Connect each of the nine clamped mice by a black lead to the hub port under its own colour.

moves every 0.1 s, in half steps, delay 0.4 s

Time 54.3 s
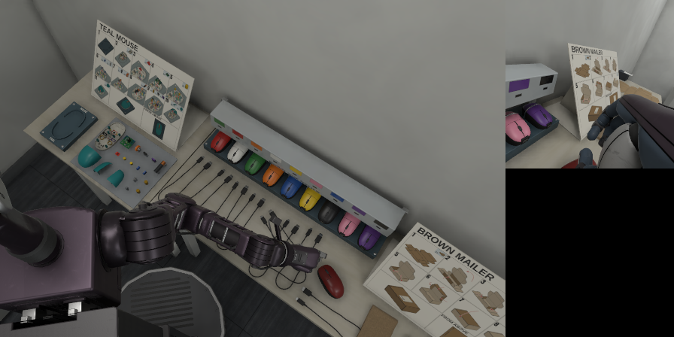C564 R548774320532589531592479466005t514527590i515552592m505537563r492534555l482533550e456760343

R499542522494500508500
R500572536491500516500
R501588544488498519500
R503598550486498522500
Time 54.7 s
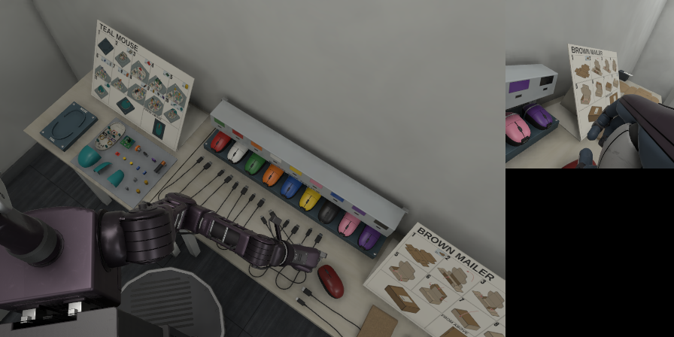C564 R548774320532589531592479466005t514527590i515552592m505537563r492534555l482533550e456760343

R504602554486498522500
R503600552488498521500
R503598550488498519500
R503584539491498516500
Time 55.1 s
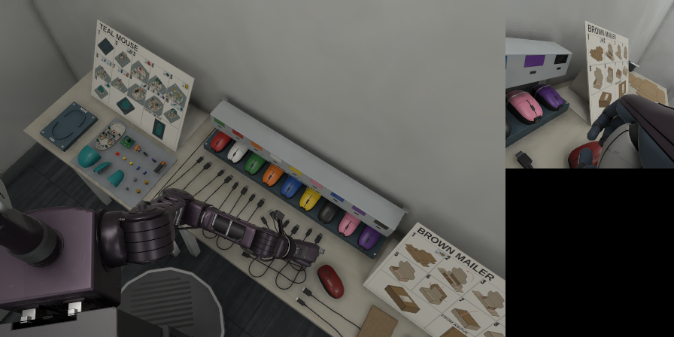C564 R548788327522594526594487467005t514527590i515552592m505537563r492534555l482533550e454758346

R502570531493500511500
R503552520
R501538515
R500522506
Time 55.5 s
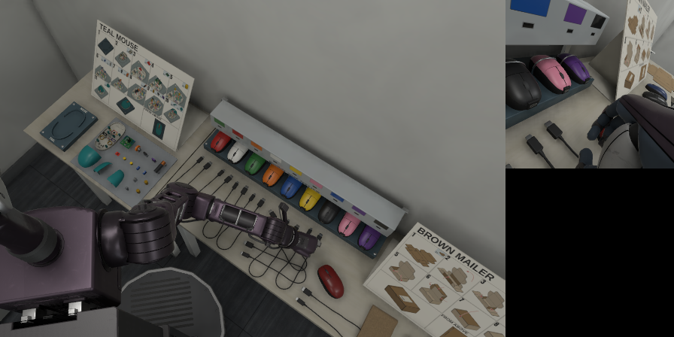C564 R549807336509598518595497469005t514527590i515552592m505537563r492534555l482533550e457756349

hold
hold
hold
hold
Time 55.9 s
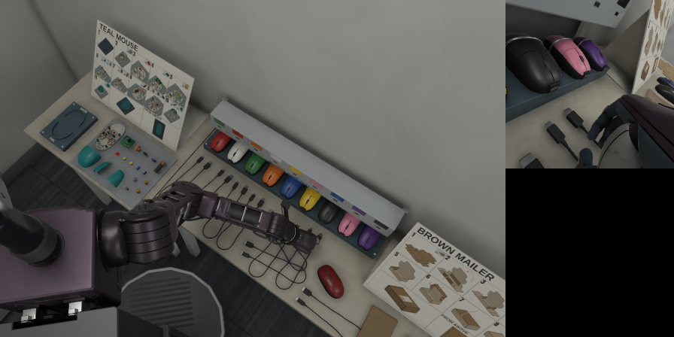C564 R549817340505599516595500469005t514527590i515552592m505537563r492534555l482533550e460755350

hold
hold
R497500499
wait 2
R502510506500498500500
R506520511500496500500
R508528510
R506526506
R503518503500504500500
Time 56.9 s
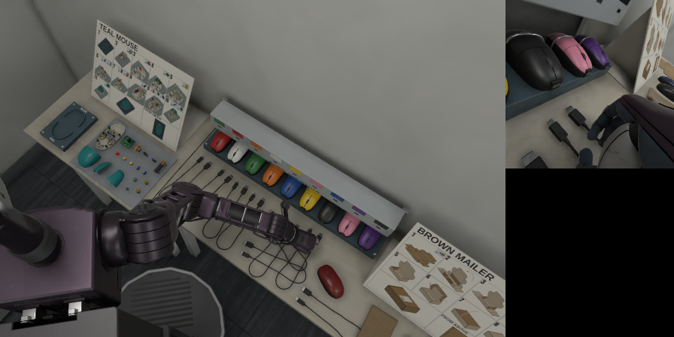C564 R549817340505599516595500469005t514527590i515552592m505537563r492534555l482533550e461756349

R501510504500510500500
R500504506500520500500e519472536
R502502506500528500500
R503500508500532500500
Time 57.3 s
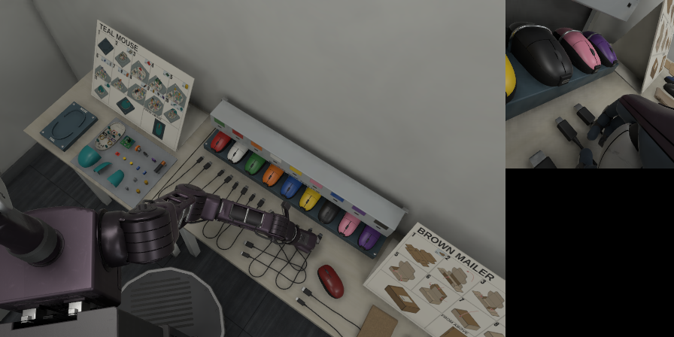C564 R551822342505599516596500471005t514527590i515552592m505537563r492534555l482533550e463756348

R502500506500530500500
R500500506500524500500
R499500504500516500500
R499498503500510500500
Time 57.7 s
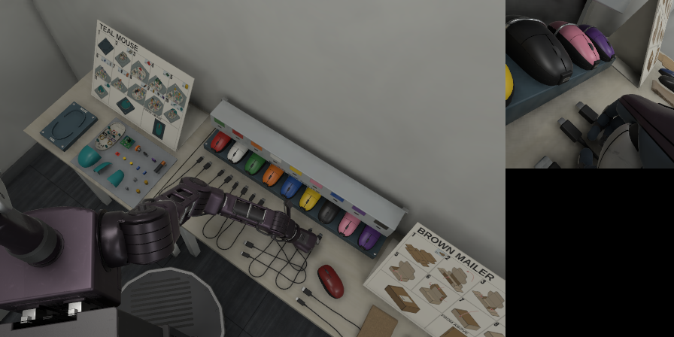C564 R551824343507599516592500460005t514527590i515552592m505537563r492534555l482533550e466752353

hold
hold
hold
R497500499t500505500i500495500e495510491
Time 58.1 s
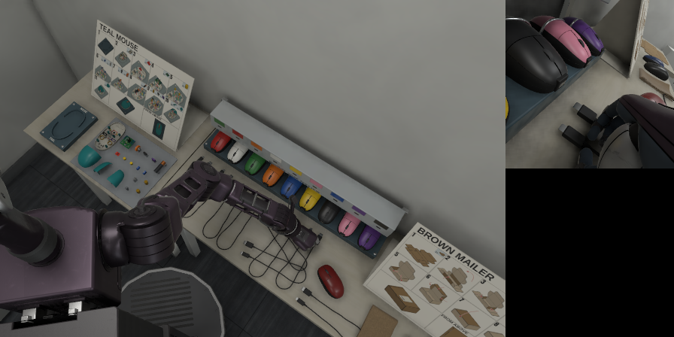C564 R552824344509598515584500446005t514527590i515552592m505537563r492534555l482533550e471745360

R497502499e492514490
Re495510491
Rt500503500i500495500
hold
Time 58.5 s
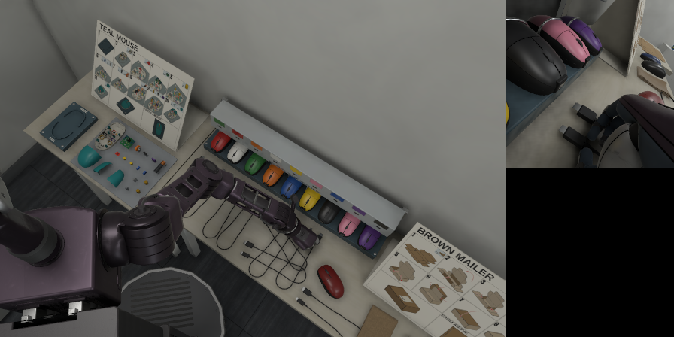C564 R552824344509598515583500444005t514527590i515552592m505537563r492534555l482533550e472744360

R499500498501500497500t500497500i501496500
R497502499510500492500i501496499
R497502499522500484500i501496499
R496502499529500481500i500496499
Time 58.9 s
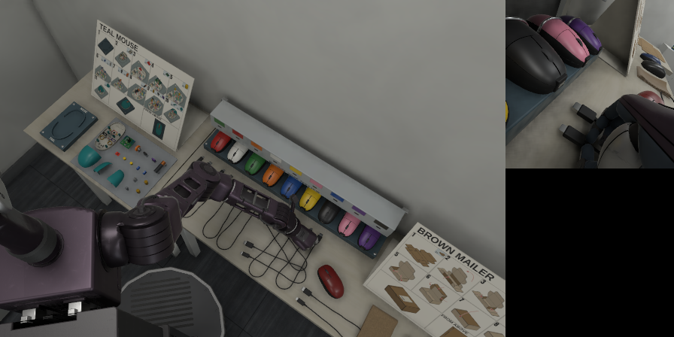C564 R552824344509598514583500444000t514531590i516547591m505537563r492534555l482533550e471746359

R496500499529498481500t500500501i499500500
R497500499521498486500t500504500i500498499m500500498r500500499l500500499
Rt500506499i501497498m500500497r500500497l500500498
Rl501500498
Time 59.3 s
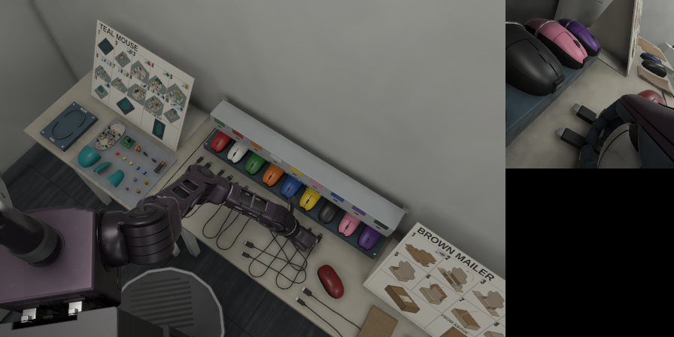C564 R552824344514597520583500444000t515530589i517542591m505537563r492534555l482533550e468749357

Rm500500497l501500498
Ri500496497m500500497r500500498l501500498
R497494499r500500498
R497484497m500500497r500500498l500500498
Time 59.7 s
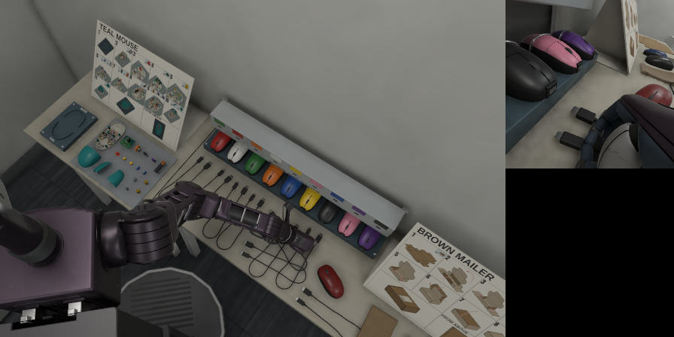C564 R552824344522592533583500445000t515530590i516542591m505537561r492534554l482533549e462755349

R495470491t500503499i501496498r500500498l500500498
R491458482t500502499i501497498r500501499
R502448470503502501500l500501499
R525440462m500500501l500501500
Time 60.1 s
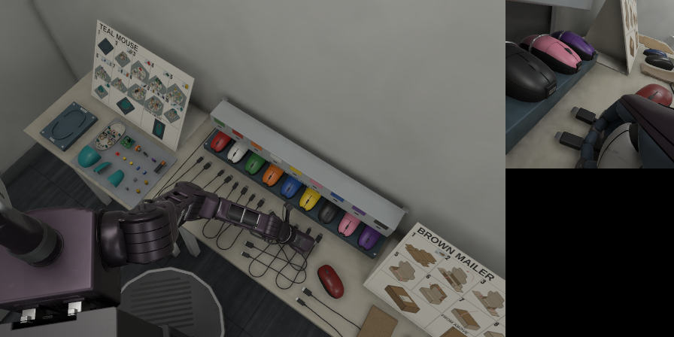C564 R552824344522592534583500445000t515531590i516542591m505537558r492534552l483533547e462755349

R556444453504504501500
R578462445505504502500l500500501
R591480438505504502500
R595492433505504502500
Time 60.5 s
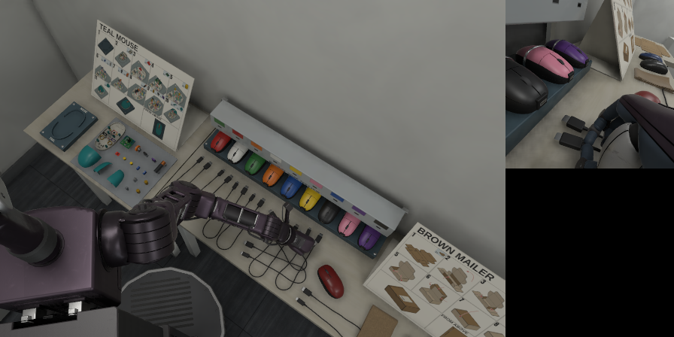C564 R551817341522591534583500445000t515531590i517542592m505537556r492534550l482533545e459755350

R591502434505504502500
R585516440505504502500
R571526456t500503499
R556530478503502501500i500496498
